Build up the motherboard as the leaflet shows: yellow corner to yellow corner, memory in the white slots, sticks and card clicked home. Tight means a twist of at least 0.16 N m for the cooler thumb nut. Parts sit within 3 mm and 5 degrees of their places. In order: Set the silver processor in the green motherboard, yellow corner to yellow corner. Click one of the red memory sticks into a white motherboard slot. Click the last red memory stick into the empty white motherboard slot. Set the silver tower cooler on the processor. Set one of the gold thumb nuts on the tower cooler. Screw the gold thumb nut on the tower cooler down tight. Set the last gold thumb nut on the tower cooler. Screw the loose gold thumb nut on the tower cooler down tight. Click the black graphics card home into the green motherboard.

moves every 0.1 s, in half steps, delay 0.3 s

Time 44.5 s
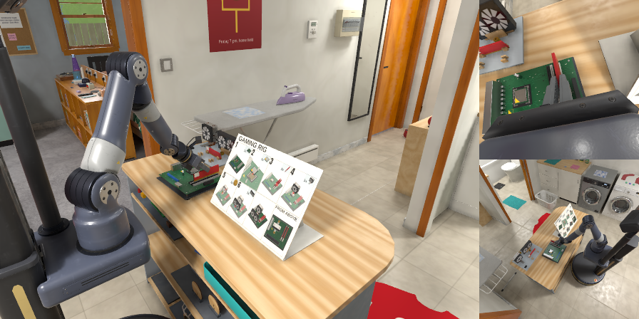C525 R463648546554570547566499425006e416531482

R501508498
R500510500
R500510500
R498510499
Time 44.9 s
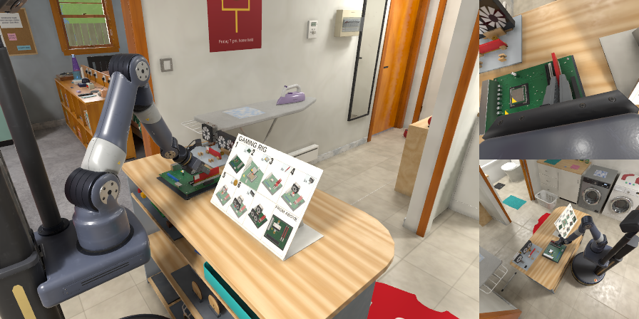C525 R463650545554570547566500425006e417532484

R499514497
R499516497
hold
hold
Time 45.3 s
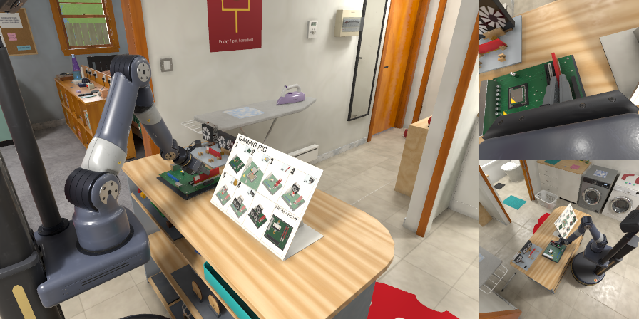C525 R463651546555569548566500425006e417533486

R499506497
R499494497
R499482497
R500474500
R500484500
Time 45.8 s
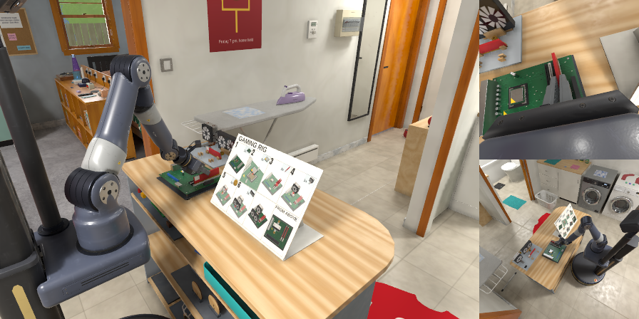C525 R463651545555569548566500425006e417533485

hold
hold
hold
hold
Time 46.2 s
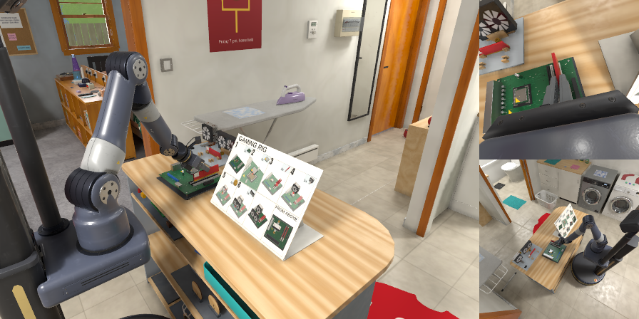C525 R462647545554570547566500425006e416530482

hold
R501504498
R501506498
R501510498
R500514500
R500514500498500499500
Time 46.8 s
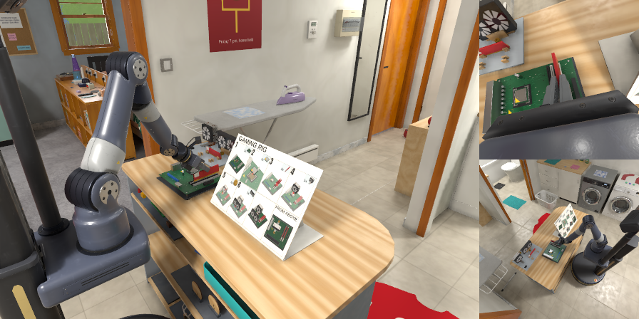C525 R463647545554570547566500425006e416530482

R498512499
R499510497
R501510498
R501510498
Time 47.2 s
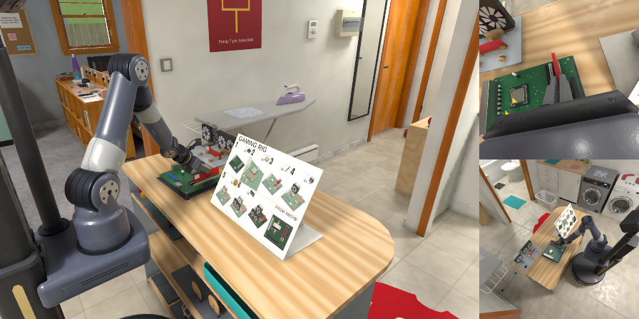C525 R463649545554570547566499425006e417532484

R500510500
R501512498
R503514499
R503516499
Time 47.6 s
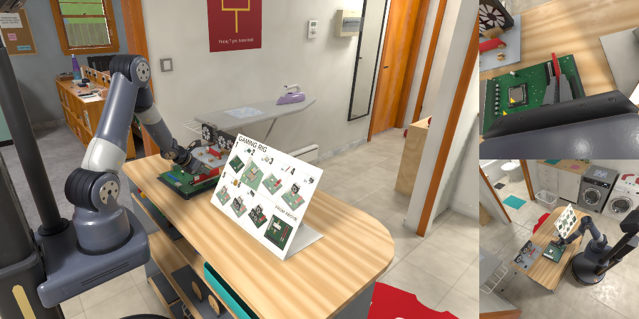C525 R463651545554569547566499425006e417533485

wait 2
R500504500
R500492500
R500480500
R501476498
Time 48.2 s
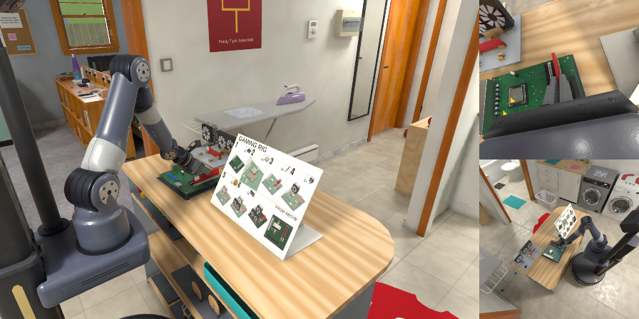C525 R463651545555569547566499425006e417533486

R501484498
hold
R500500500
hold
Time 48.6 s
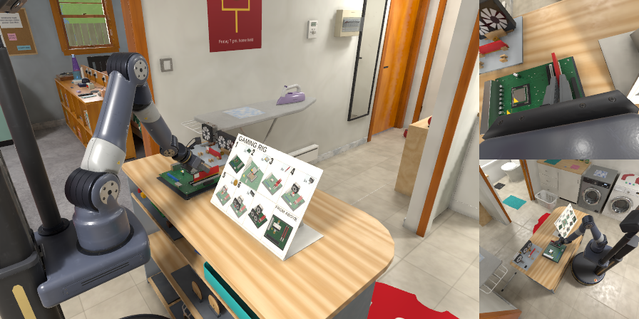C525 R463648545554570547566499425006e416531483

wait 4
R501504498
R501508498
R500514500
R500516500
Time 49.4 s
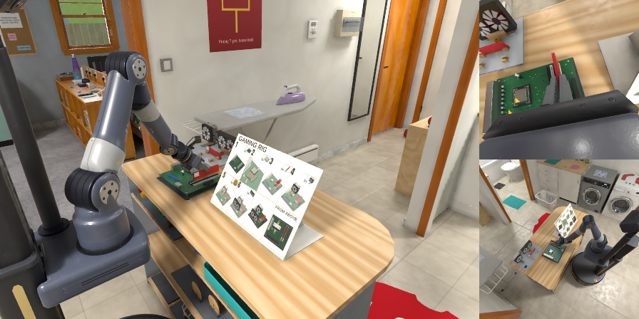C525 R463647545554570547566499425006e416530482

R500514500
R499510497
R499508497
R500508500
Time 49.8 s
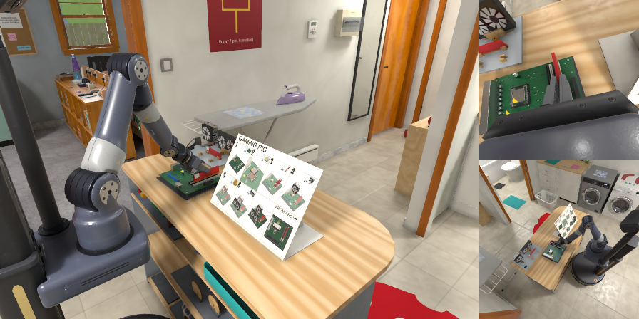C525 R463649545554570547566499425006e416531484

R500508500
R500508500
hold
hold
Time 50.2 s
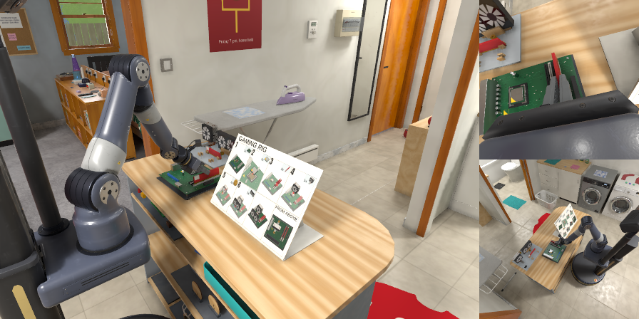C525 R463651545554570547566499425006e417532485

R501506498
R499506497
hold
R497508497499500502500
hold
R499510497
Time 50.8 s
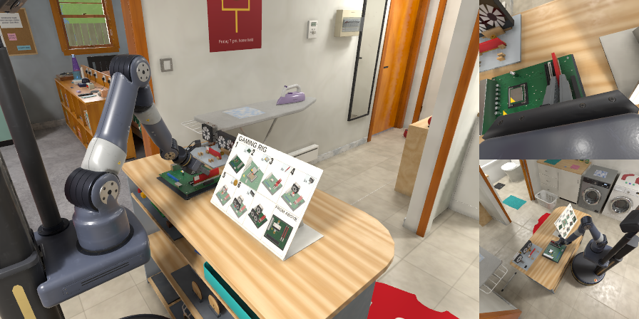C525 R462651545555569547566499425006e417533485

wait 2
R499508497
R499504497
R497504497
R499502497
R497502497
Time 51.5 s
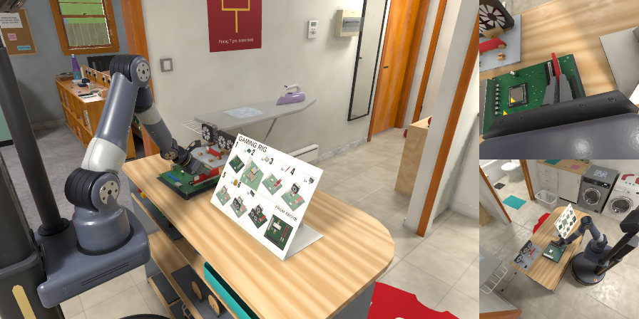C525 R462651545554569547566499425006e417533485

hold
hold
R499506497
R501508498
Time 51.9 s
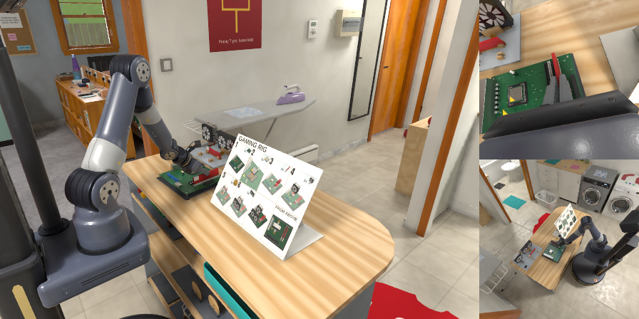C525 R462651545554570547566499425006e417533485

R501508498
R500512500
hold
hold
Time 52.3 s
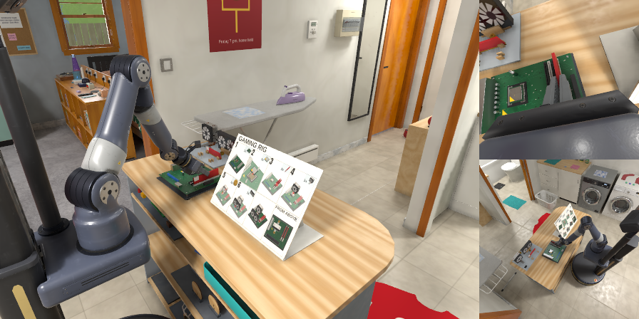C525 R462652545554570547566499425006e417533486

R500516500
R501518498
R501522498
R501526498
R501526498
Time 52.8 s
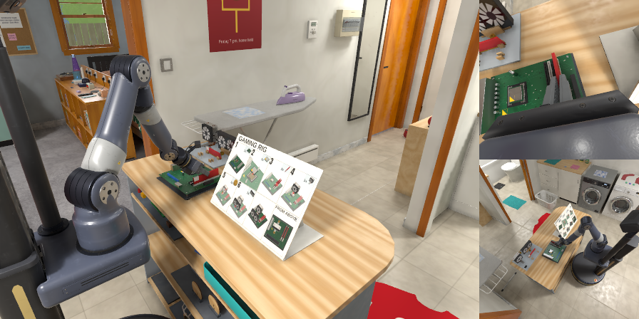C525 R462652545554569547566499425006e417533486

R501524498
R501518498
R501510498
R499502497
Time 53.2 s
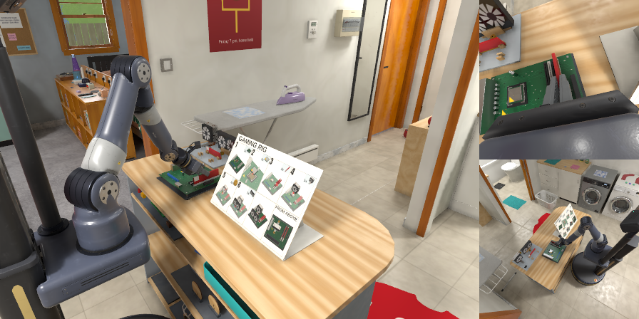C525 R462652545555569548566500425006e417533486

R499496497
R499494497
hold
hold
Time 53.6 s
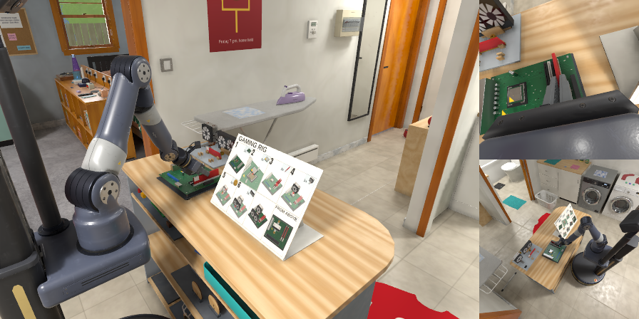C525 R462652545555569548566499425006e417533486

R501494498499500502510
R501494498499500502507
hold
hold
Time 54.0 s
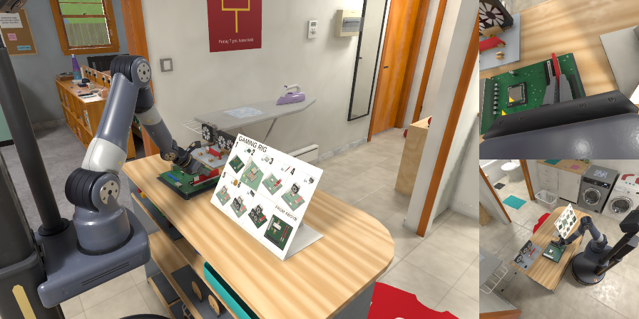C525 R462652545554569547566499425007e417533486

hold
hold
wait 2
R499504497
hold
